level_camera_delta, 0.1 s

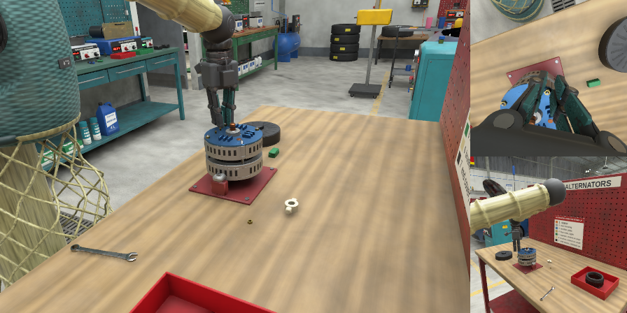R -44 274 827, 0 100 -1, 87 0 50, 17. Camera 424, -2 42 91, 100 4 0

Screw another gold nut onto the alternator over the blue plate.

R496501496500449501501
